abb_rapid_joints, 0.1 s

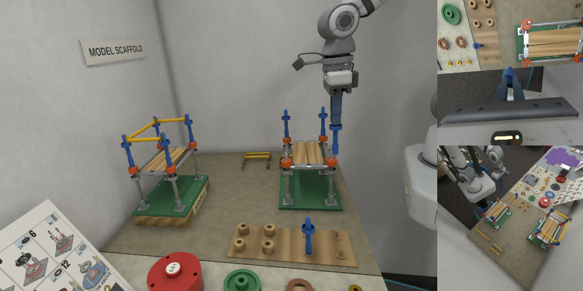R joints -31 -5 128 1 57 15, 343 172 1107, 0 1 -100, 27 -96 -1, 11. Torso joints 528. Base. Camera 262 864 1317, 50 -79 -35, -86 -49 -14
MoveAbsJ [-31.0,-5.4,128.4,0.5,56.9,15.1], vmax, fine, tool0;
g_MoveTo 10.7;
Set_torso [527.8];
Set_base [0.0,0.0,0.0];

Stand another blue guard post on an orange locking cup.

MoveAbsJ [-23.4,-7.5,128.5,0.0,59.0,7.9], vmax, fine, tool0;
g_MoveTo 0.0;
Set_base [-0.2,0.0,0.0];
